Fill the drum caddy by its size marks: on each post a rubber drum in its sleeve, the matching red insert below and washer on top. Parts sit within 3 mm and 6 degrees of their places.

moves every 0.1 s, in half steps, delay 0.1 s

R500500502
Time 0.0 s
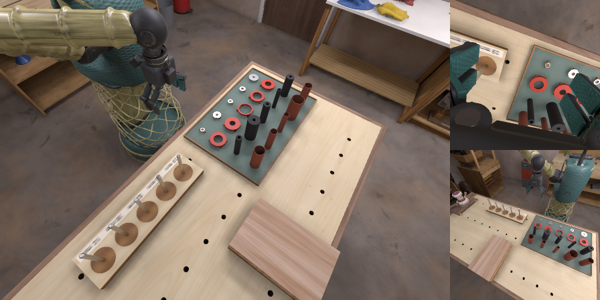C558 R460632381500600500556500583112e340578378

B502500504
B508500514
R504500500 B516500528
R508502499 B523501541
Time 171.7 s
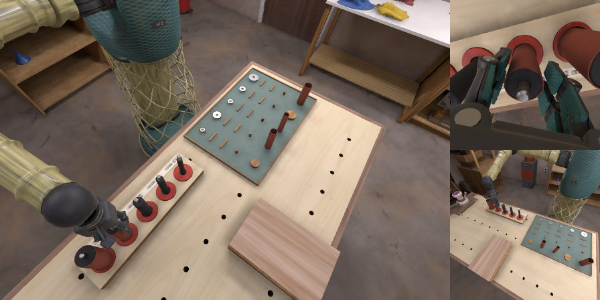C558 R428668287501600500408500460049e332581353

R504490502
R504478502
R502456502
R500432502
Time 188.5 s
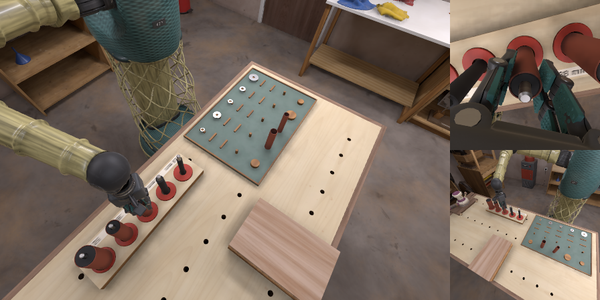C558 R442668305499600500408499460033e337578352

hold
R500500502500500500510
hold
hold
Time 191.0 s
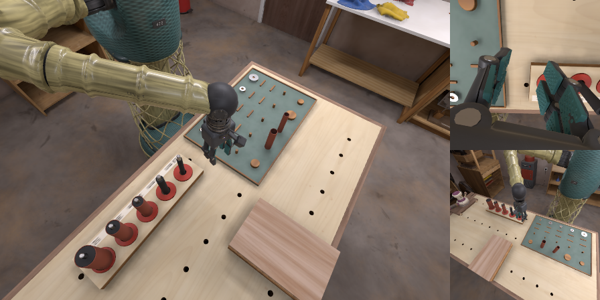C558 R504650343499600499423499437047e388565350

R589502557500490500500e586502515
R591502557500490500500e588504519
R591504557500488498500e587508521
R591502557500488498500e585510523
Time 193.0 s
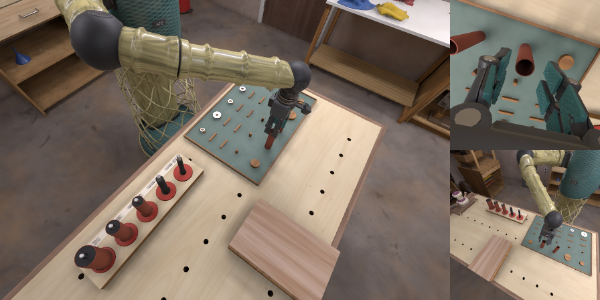C558 R555660375500600500441500420047e439573364

hold
hold
R502510502
R502524502
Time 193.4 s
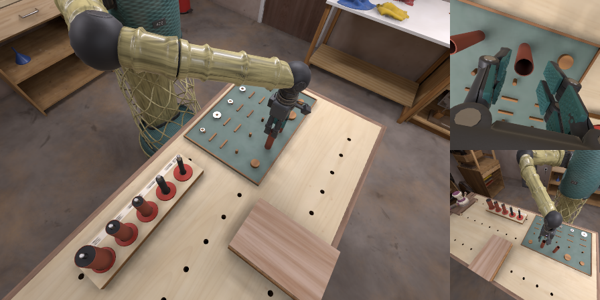C558 R555660375500600500441500420047e439573364

R502542502
R502550502500498500486e510528499
R500540500e506526497
R498526498e502514498
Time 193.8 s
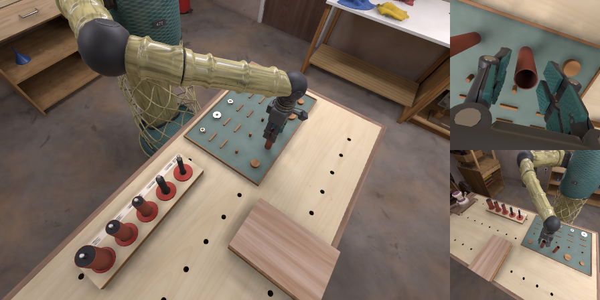C558 R555669376500600500441500419044e440577364

R498510500e504506500
R500502502e500500500
hold
hold
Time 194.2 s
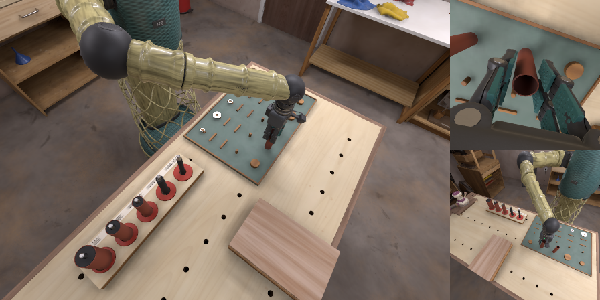C558 R555671375500600500441500419033e441579364

hold
hold
R500500500498500500490
hold
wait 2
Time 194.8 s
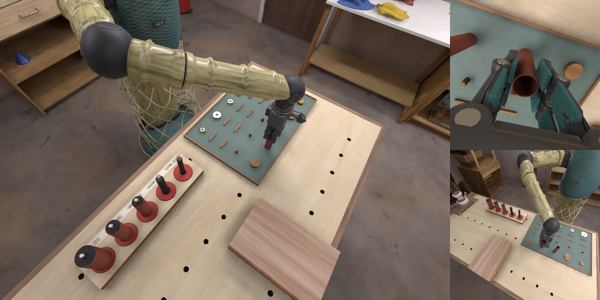C558 R555672375500600499441499419026e441579364

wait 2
R500490502
R500480500
R500466500
R500460502e492486499
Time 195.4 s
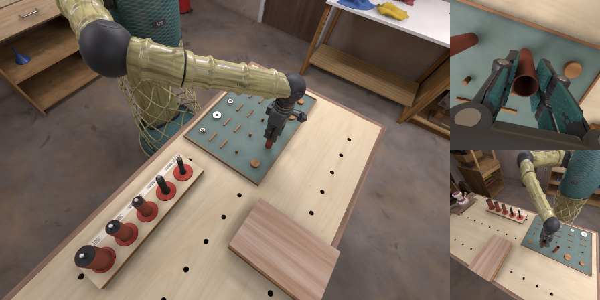C558 R555669375500600499441499419026e441577364

R500464502
R500476500
R500486500
hold
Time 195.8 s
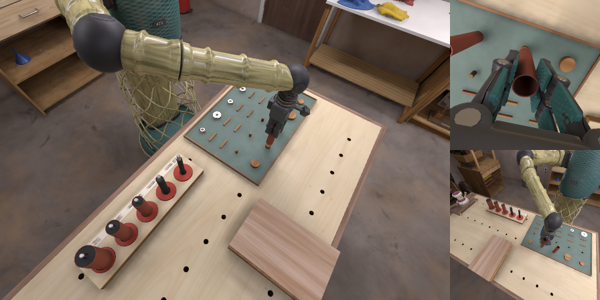C558 R555662375500600499441499419026e439574364

hold
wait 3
R502498502
hold
hold
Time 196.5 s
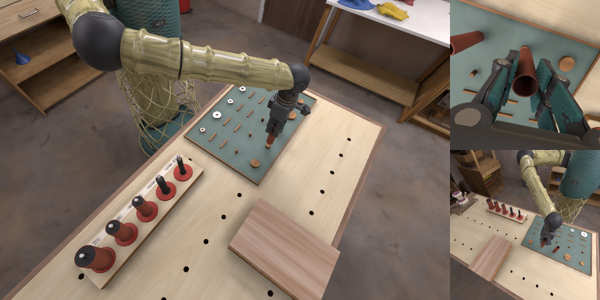C558 R555662375500600499441499419026e440574364

hold
R489496495500502500500
R474492487
R453484475502504500500
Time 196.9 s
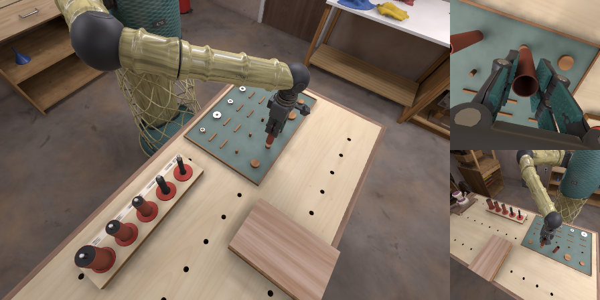C558 R554661374500600499441499420026e439573364

R432478465502506500500e433482471
R417472459500506500500e418484467
R411468455500506502500e410478469
R411468453500506502500e409478474
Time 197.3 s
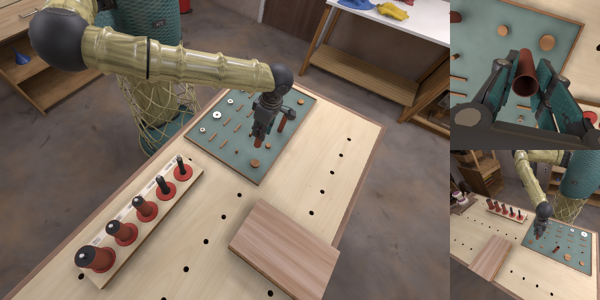C558 R538656367501600499437500422026e424569358

R411468453500506502500e407478478
R409470453500506502500e408480482
R410470451500508502500e408486484
R408470451500508502500e408486488
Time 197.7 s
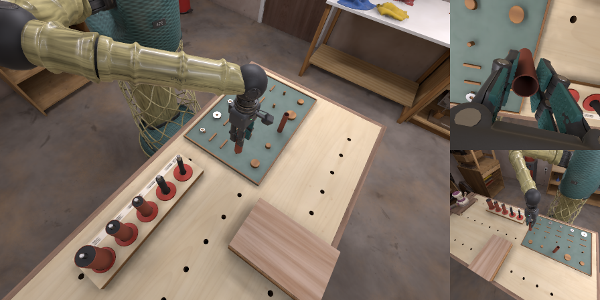C558 R518649356500600499434500425026e404564353

R408468451500506502500e407486492
R411468453500506502500e405492494
R409470453500508502500e407494498
R411470453500506502500e412494501
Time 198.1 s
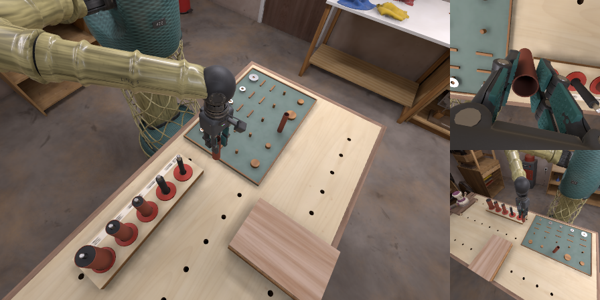C558 R498642345500600499430500429026e383562350

R413468453500506502500e412498503
R411466453500506502500
R409468453500506502500
R410468451500508502500e417506511
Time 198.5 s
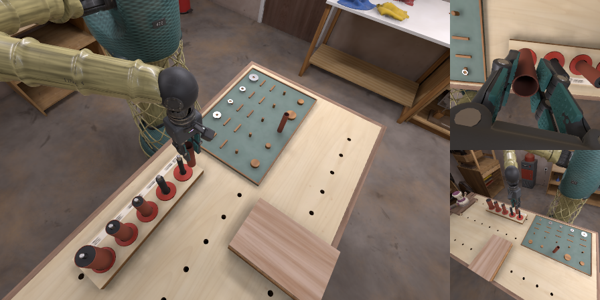C558 R478635335500600499426500432026e362561351

R413472453500508502500
R425478460500506502500
R440484470498504502500
R464496482498504502500
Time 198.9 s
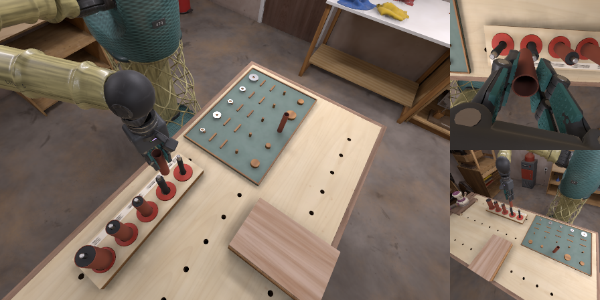C558 R460630325500600500423500436026e345562354

R481510492
R492512497
R498508498
hold
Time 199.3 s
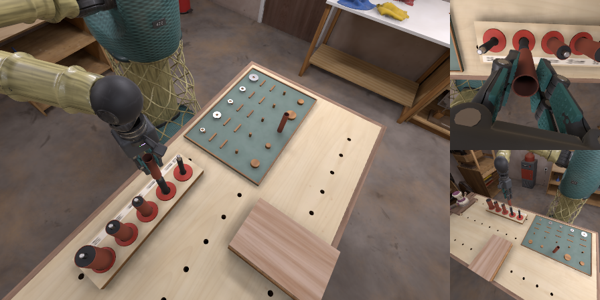C558 R456632323499600499422499437026e340563355

hold
R504498504
hold
hold
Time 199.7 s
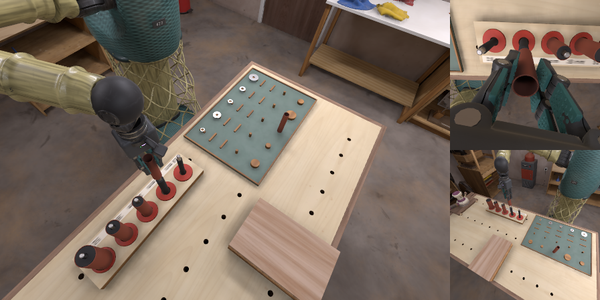C558 R456632323499600499422499437026e341563355

hold
R500508502
R500518502500500498500e496516496
R500526502
R498532500
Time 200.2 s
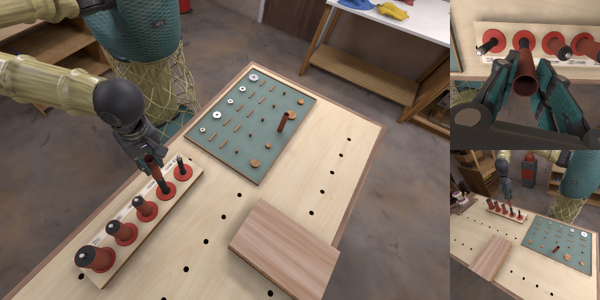C558 R456634323499600499422499437026e340565354

R500524500
R502516502
R502510504
R500510502
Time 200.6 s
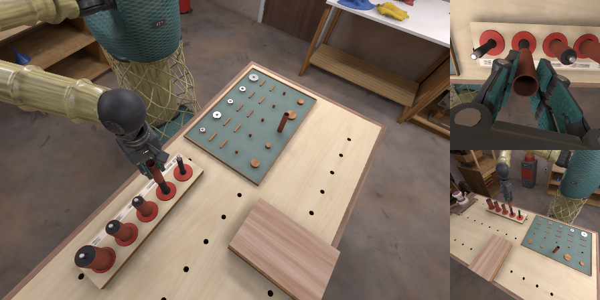C558 R456639323500600499422499437026e340567354

hold
hold
hold
hold
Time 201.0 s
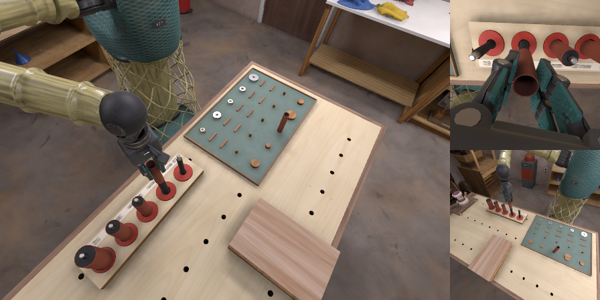C558 R456641323500600499422499437026e340567354

hold
R500512502
R500526502
R500550502
R500570502e505528491
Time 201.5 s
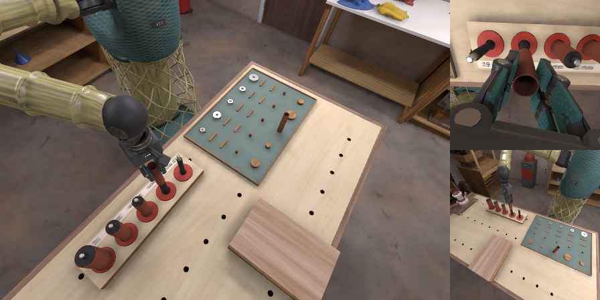C558 R456645323500600499422499437026e341568354

R502580502e507534489
R500578500e507530491
R500560502e507522493
R500540502
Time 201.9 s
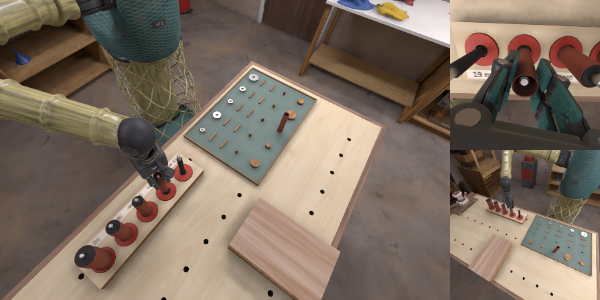C558 R456662323500600499422499437026e343574351

R500528502
R500520502
R500510502
hold
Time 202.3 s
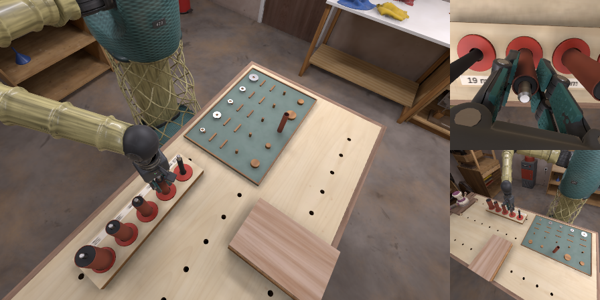C558 R456668323500600499422499437026e343576351

hold
R500500500500500500510
hold
hold
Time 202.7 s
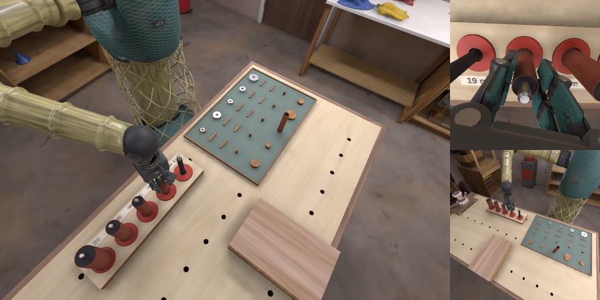C558 R456668323500600499422499437036e343576351

hold
R502492502
R502480502
R500458502
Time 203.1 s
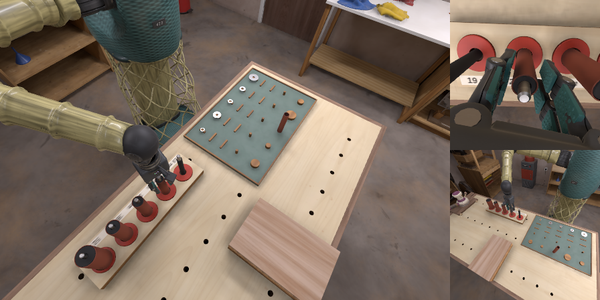C558 R456667323500600499422499437036e343576351

R500432502e489480507
R513422509e501474506
R535432524500498500500e522470502
R563454540500496500504e548474495
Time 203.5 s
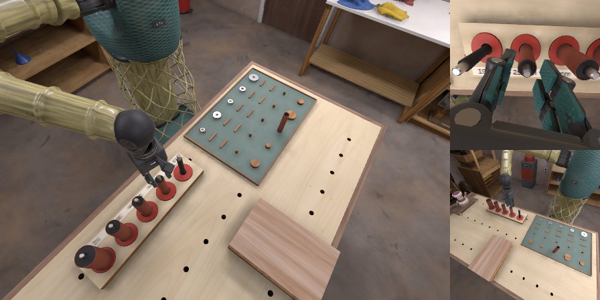C558 R457653325500600499422500437036e342572352

R580486550500494502500e569482489
R588502555500494502500e581486487
R591506557500494500500e584486491
R589506557500494498500e584490493
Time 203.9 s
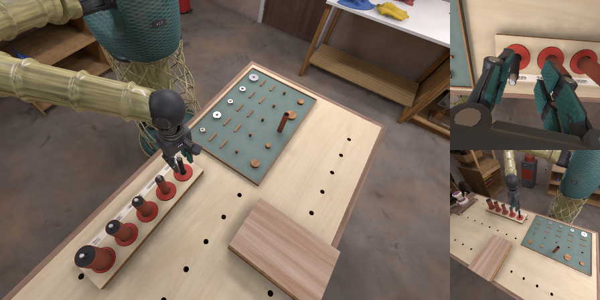C558 R475650335499600499425499434040e356567350

R589504559500494500500e586494495
R593504560502494500500e592492498
R593506558502494498500e591494502
R593506556500496498500e591494506
